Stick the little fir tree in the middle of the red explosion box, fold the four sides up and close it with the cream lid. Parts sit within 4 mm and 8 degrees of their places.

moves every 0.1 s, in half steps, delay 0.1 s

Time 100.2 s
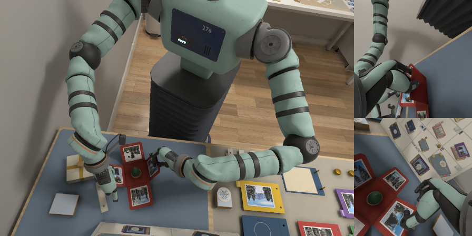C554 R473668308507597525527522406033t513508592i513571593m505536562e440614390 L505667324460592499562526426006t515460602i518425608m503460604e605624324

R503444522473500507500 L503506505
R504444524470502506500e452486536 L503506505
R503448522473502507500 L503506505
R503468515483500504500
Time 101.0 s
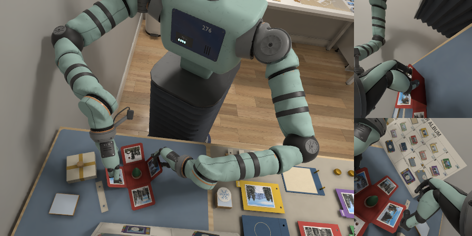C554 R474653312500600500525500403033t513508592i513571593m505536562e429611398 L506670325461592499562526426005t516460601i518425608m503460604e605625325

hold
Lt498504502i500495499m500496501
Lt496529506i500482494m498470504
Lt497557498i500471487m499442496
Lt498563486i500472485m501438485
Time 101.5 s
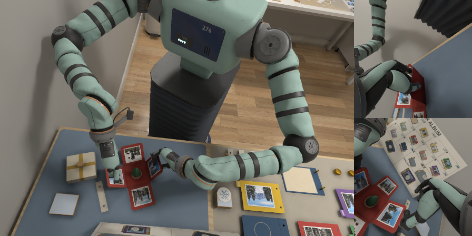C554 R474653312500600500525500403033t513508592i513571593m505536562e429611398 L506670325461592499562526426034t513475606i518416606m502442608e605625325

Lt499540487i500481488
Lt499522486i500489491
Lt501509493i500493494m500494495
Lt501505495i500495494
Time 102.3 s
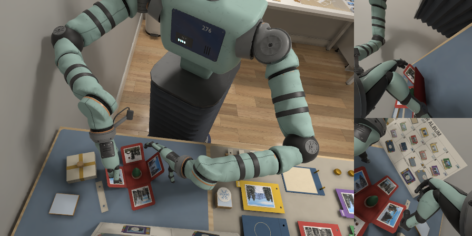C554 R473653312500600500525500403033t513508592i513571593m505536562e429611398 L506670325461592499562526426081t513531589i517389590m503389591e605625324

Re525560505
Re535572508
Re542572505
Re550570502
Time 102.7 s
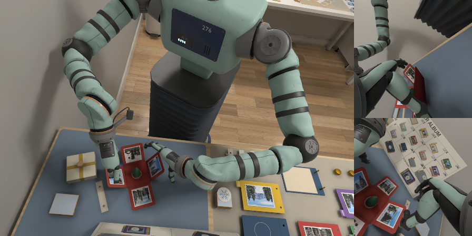C554 R474653312501600500526500403033t513508592i513571593m505536562e433621399 L506670325461592499562526426081t513531589i517390590m503389591e605625325

R499496503498500501500e556564500
R499496503e543542499
Re520516498
hold
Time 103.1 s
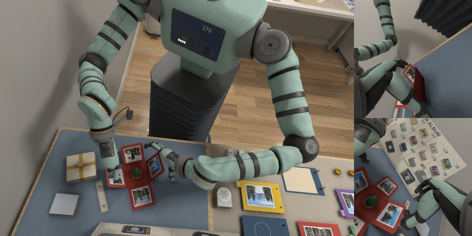C554 R474653312500600500526500403033t513508592i513571593m505536562e444634400 L506670325461592499562526426081t513531589i517390590m503389591e605625324

hold
L499472503500498500500
L501450502502494499500
L503456505503484493500
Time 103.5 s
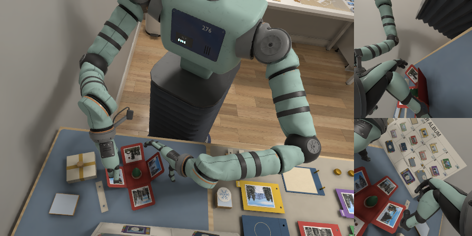C554 R474653312500600500526500403033t513508592i513571593m505536562e444634400 L506665325461592499564526428081t513531589i517390590m503389591e606622323

L503472508505474489500
R499498503 L503482508506470488500e509464489
R499498503 L503488505507466485500e506464488
L503492505507464485500
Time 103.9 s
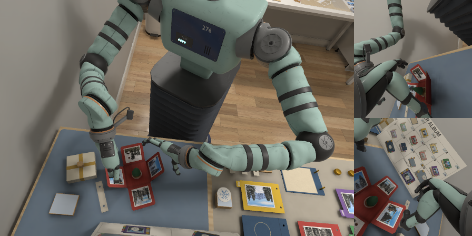C554 R474653312500600500526500403033t513508592i513571593m505536562e444634400 L507661325471596495581521445081t513531589i517390590m503389591e609614321

L505492507507462485500
L505492507507462483500
L505494507507460483500
L503496508509460484500
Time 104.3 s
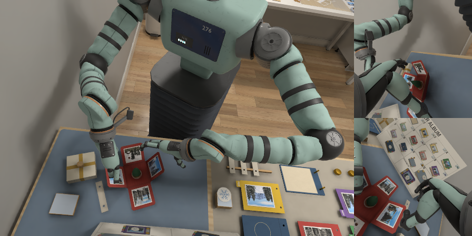C554 R474653312500600500526500403033t513508592i513571593m505536562e444634400 L509660326485599494595513473081t513531589i517390590m503389591e609609320

L503496508509460484500
L505498507507460483500
L505498507506460484500
L505500507506460484500
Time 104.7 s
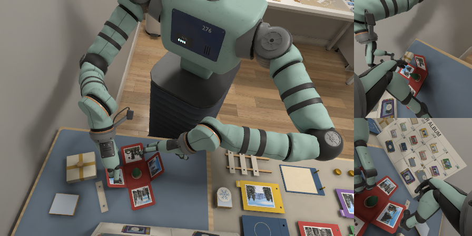C554 R474653312500600500526500403033t513508592i513571593m505536562e444635400 L510660327497600496600503499081t513531589i517390590m503389591e607609319

R506500498500498500500 L505502507507462485500
R529514472504490502500 L503510505505468487500
R556530447509480503500 L505522504505474489500
R568540436511476505500e558450433 L504542502503486493500
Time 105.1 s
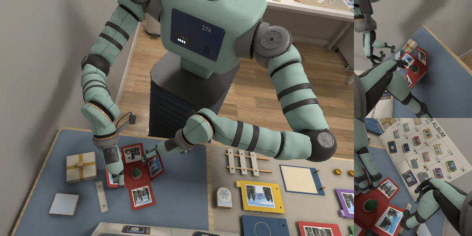C554 R480657306499600504533504406033t513508592i513571593m505536562e450631393 L511664328509600502596491528081t513531589i517390590m503389591e602610318

R564544438509476506500e565444436 L504558502501496497500
R546552458508478504500 L503564505
R531564481505482504500 L502562503500500500500
R518568497504486502500 L499546506
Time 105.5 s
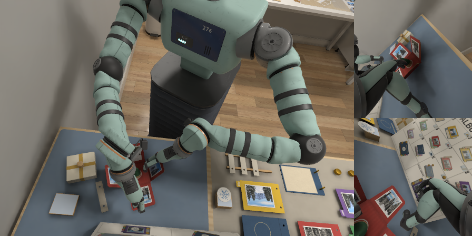C554 R490670296494599511548512413033t513508592i513571593m505536562e464623382 L512678328510599503595489530081t513531589i517390590m503389591e602619321

R506568505504488502500 L499528506
R502550506501492502500 L499512503
R501528504
R501512504
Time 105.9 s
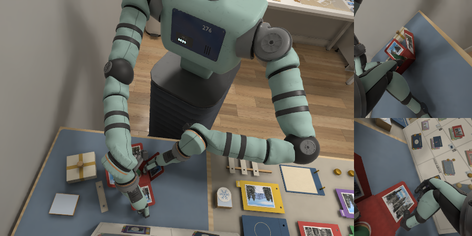C554 R491682297492599512553514417033t513508592i513571593m505536562e470623381 L512682328509600503595490529081t513531589i517390590m503389590e602621322

R498502504
Lm500501501
hold
R497500507
R495498513
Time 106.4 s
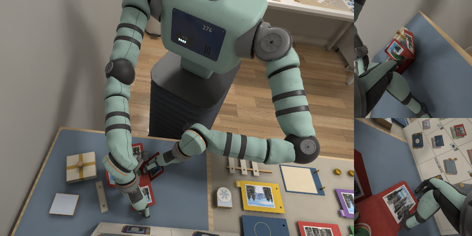C554 R491682297492599511553514416033t513508592i513571592m505536562e470623381 L512682328509600503595490530081t513531589i517390590m504389590e602621322

R490498521i500500501 Lm499502501
R492498520e476512511 L499500503m499502501
R496498515
R497494509i500498500
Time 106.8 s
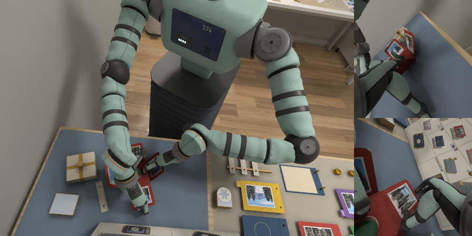C554 R490682299492599511553514416034t513508592i512572593m505536562e466626384 L512682328509600503595490529081t513531589i517390590m504389590e602621322

R498490508
R498482508i501496500 Lm499501502
R497474509i501496500 Lm499502502
R495470513i501495500
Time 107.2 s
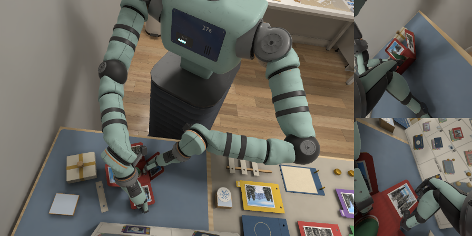C554 R490679300492599512553514416034t513508592i512573593m505536562e463627385 L512682328509600503595491529081t513531589i517390590m504389590e602621322

R494468516
R495468518i500499500
R495468521i500502500 Lm499502502
R494470523
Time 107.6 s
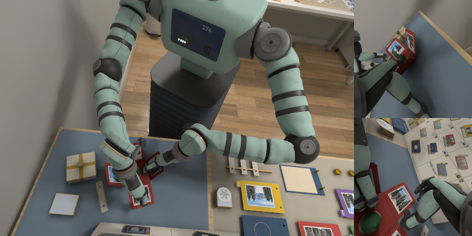C554 R489672304492599512553514416032t513508592i513569593m505536562e458628387 L512682328509600503595491529081t513531589i517390590m504389590e602621322

R493470525 Lm499503502
R490472531
R489474534 Lm498503502
R492484523
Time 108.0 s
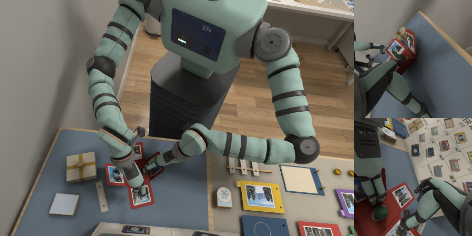C554 R487667309492599511553514416033t513508592i513570593m505536562e453629390 L512682328509600503595491529081t513531589i517390590m504389591e602621322

R497494509
hold
Lm499503502
hold
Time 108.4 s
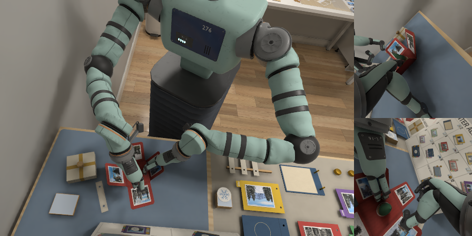C554 R487666311492599512553514416033t513508592i513571593m505536562e451630392 L512682328509600503595491529081t513531589i517390590m503389591e602621322

hold
hold
R500496500
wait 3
Rt500500501i500501501m500500501 Lm499504502
Rt500497506i500505507m500501510
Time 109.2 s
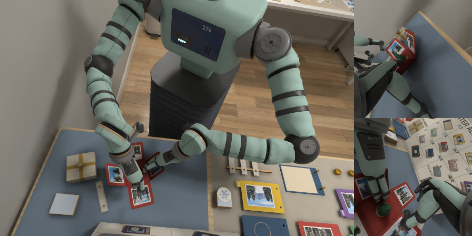C554 R487666310492599512553514416033t513508592i513571593m505536562e451629391 L512682328509600503595491529081t513531589i517390590m503389591e602621322

Rt502491511i502512511m499510528
Rt500485510i503515509m498534539
Rt500485505i505511504m499550531
Rt499491501i503503501m500537515
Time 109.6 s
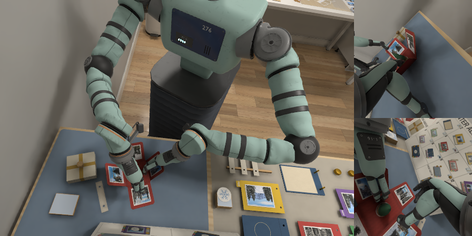C554 R487666310492599512553514416062t514496603i515586604m503555598e451629391 L512682328509600503595491529081t513531589i517390590m503389591e602621322

Rt499497500i502502500m500521501
Rt499498500i501501500m500510499
hold
hold
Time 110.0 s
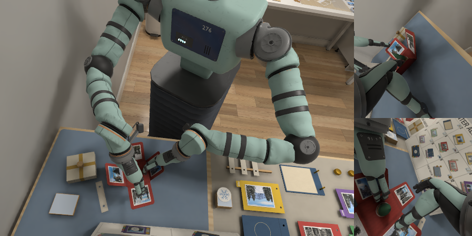C554 R487666310492599512553514416081t513489603i518589604m503588605e451629391 L512682328509600503595491529081t513531589i517390590m503389591e602621322

Rt500508501i500496501m500494500 L504476502502500499500
Rt500513501i500491501m500488500 L507452503502502499500
Rt500513501i500488501m500487500 L513428505m500499500
Ri500488500m500487500 L527416508499502498500m501497499
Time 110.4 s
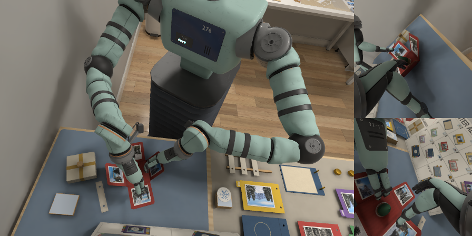C554 R487666310492599512553514416067t513500605i518580606m503578605e451629391 L514673328509600503595490528081t513531589i517390590m503392592e604615320

Rt500505499i500489500m500488500 L545418508
R501496504499502498500t500503498i500489499m500489500 L559432508m501498499
R500488517493514497500t500508499i500495500m500495500 L577448505
R500482532489524495500t500510500i500495500m500497500 L583464504
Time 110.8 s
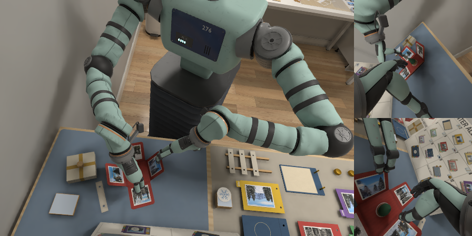C554 R487665312494599510549512414047t513507604i518567605m503566605e449631393 L526658329509600502596491528081t513531589i517390590m504389591e617602321

R500482539488526494500t500503500 L554480504
R500488539488526494500t500505500i500493500m500496500
R501500536489522495500t500502500i500499500m500499500
R501512533492518496500t500505500i500498500m500499500
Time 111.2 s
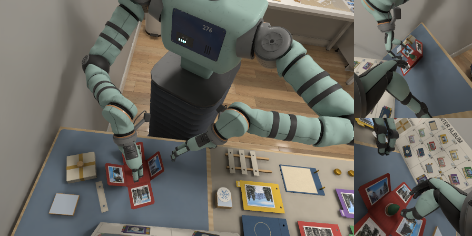C554 R487663319499600502532502405036t513514604i518562605m503563605e445638402 L533656330510600503596490528081t513531589i517390590m504389591e623597324

R500530522496510498500t500501500i500502500m500501500
R501544509
R501548504
R499546503 L499496503
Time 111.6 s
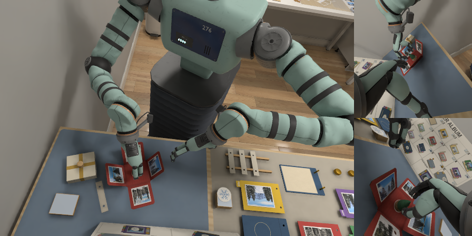C554 R488672322500600500528500404036t513515604i518564605m503564605e446643407 L533656330510599503596490528081t513531589i517390590m504389591e623597324

R499536503
R499524503
R499510503
hold
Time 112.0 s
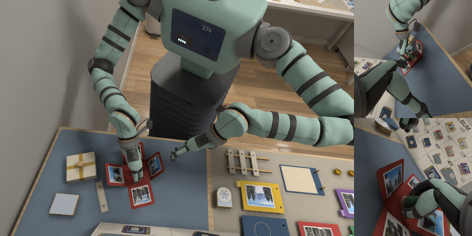C554 R488679322500600500528500404037t513515604i518564605m503564605e447645409 L533656330510599503596490528081t513531589i517390590m504389591e623597324

hold
Rt500503500i500497500m500498500
Rt500505500i500495500m500495500
Ri500495500
Rt500504500i500495500m500495500
Rt500504500i500495500m500495500
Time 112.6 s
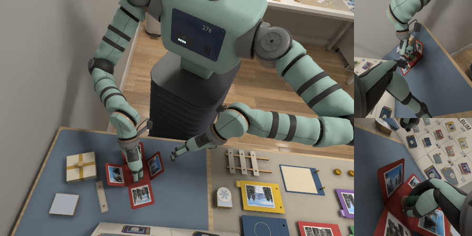C554 R488679322500600500528500404028t513519604i518559605m503559605e447645409 L533656330510599503596490528081t513531589i517390590m504389591e623597324

Rt500504500i500495500m500495500
Rt500502500i500497500m500495500
Rm500500499
Rt500508498i500496498m500499499
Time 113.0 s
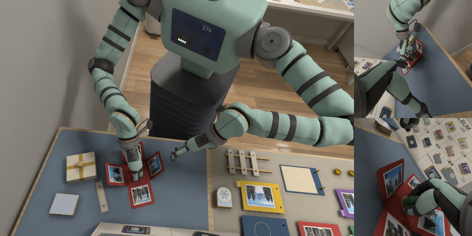C554 R488679322500600500528500404023t513520605i518556606m503555605e447645409 L533656330510599503596490528081t513531589i517390590m504389591e623597324

Rt501513497i500493498m500498499
Rt501513497i499493498m500497499
Ri499492498m500496499
Rm500495499
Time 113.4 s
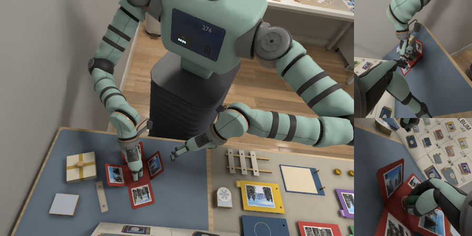C554 R488679322500600500528500404021t513523604i518555605m503556605e447645409 L533656330510599503596490528081t513531589i517390590m504389591e623597324

hold
hold
R500494500507500503500
R501492497515500504500
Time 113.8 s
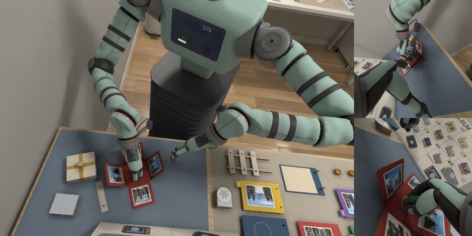C554 R488679322499600502528502404020t513522604i518555605m503555605e447644408 L533656330510599503596490528081t513531589i517390590m504389591e623597324

R502490496522500507500
R502488496525500507500
R503488493527502508500
R502488492528500510500
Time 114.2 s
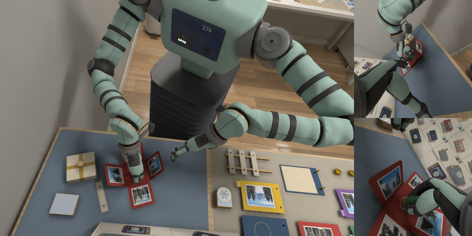C554 R488677321494598521527522406020t513522604i518555605m503555605e450638398 L533656330510599503596490528081t513531589i517390590m504389591e623597324

R502486492528500510500
R503488493527500508500
R502490496518500505500
hold
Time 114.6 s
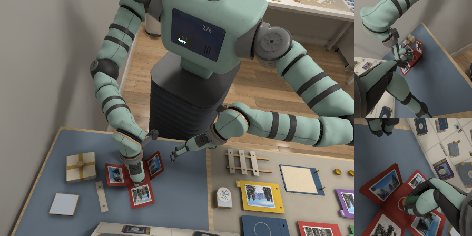C554 R488675319489591539526541412020t513522604i518555605m503555605e456630389 L533656330510599503596490528081t513531589i517390590m504389591e623597324

hold
R498496504498500501500
Li503501502m500502503
Li505495496
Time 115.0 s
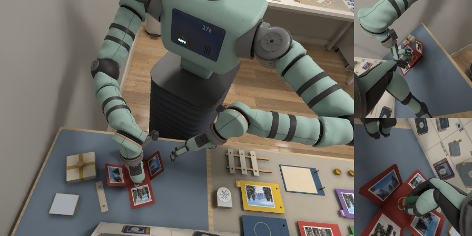C554 R488675319488591539525541412020t513522604i518555605m503555605e456630389 L533656330510599503596490528081t513531589i518390590m504389591e623597324

Li504495496
Li502495496m500502503
Li501496497
Li500497497m500500501
Li500497497m500498500
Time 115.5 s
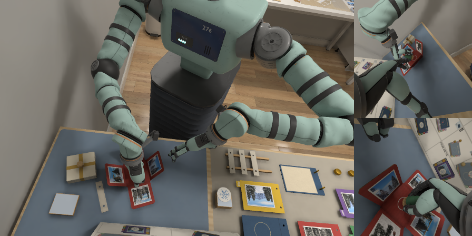C554 R488675319488591539525540412020t513522604i518555605m503555605e456630389 L533656330510599503596490528081t513531589i522383584m504392596e623597324

Li500497497
Lm500498500
Lm500498500
hold
Lm500498499
Lm500497499
R501498504
R499498506489500495500
R497500509478500493500 L501500497m500498500
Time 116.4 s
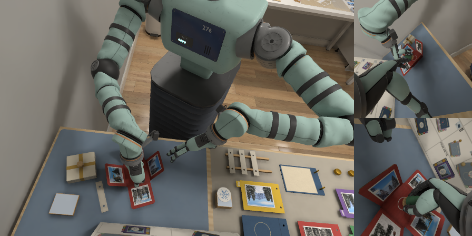C554 R489675319489592538526539412020t513522604i518555605m503555605e455632391 L533656330510599503596490528081t513531589i522380582m504385594e623597324

R496500512474498494500 L501520466499498503500m500498499
R496500512473498492500 L503540434499498506500m500498499
R498502511474500491500 L502550426497498507500m500497499
R498502511474498491500 L498552431496498505500m500498499
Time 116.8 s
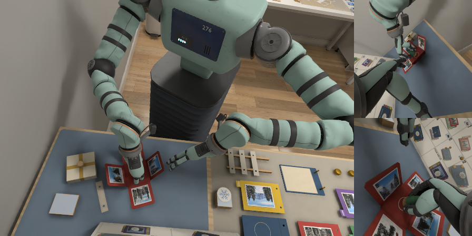C554 R488676321493598521528522407020t513522604i518555605m503555605e450637398 L533661322508600503595492529081t513531589i522380582m504383594e624599325

R497502509474498491500 L490552451m500498499
R497500509475500493500 L483552473m500497499
R498500508485500496500 L480552485m500498499
L479548490498500501500m500497498
